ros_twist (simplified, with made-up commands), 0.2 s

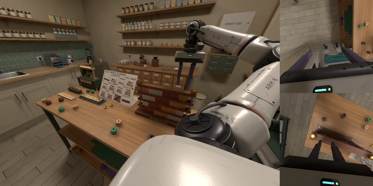R 118 -641 320, 1 0 -100, 98 22 1, 42. L 361 85 492, 0 0 -100, 0 -100 0, 128. Base. Head -63 29. Camera 110 -81 527, 40 -78 -48, -89 -45 0

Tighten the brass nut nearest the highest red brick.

right_twist: {linear: {x: 0.000, y: 0.000, z: 0.000}, angular: {x: 0.00, y: 0.00, z: 0.00}}
right_gripper: {position: 0.042}
left_twist: {linear: {x: 0.000, y: 0.000, z: 0.000}, angular: {x: 0.00, y: 0.00, z: 0.00}}
left_gripper: {position: 0.128}
cmd_vel: {linear: {x: -0.206, y: 0.000}, angular: {z: 0.00}}
head: {pan: 0.00, tilt: 0.00}
